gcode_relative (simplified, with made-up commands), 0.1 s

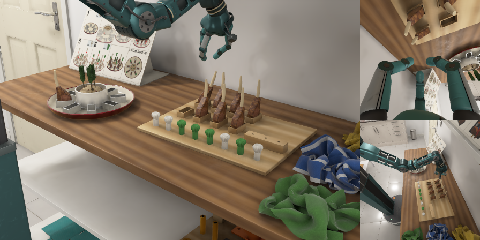R 676 6 1054, 12 37 -92, -65 73 21, 31, tips 0 -24 153, 21 12 153, -20 12 152. Base. Camera -402 -833 1415, 68 61 -40, 66 -75 -1

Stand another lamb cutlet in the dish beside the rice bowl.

G91 G1 X2.3 Y-4.8 Z-8.7 A-1.3 B0.2 C2.2 S31.4
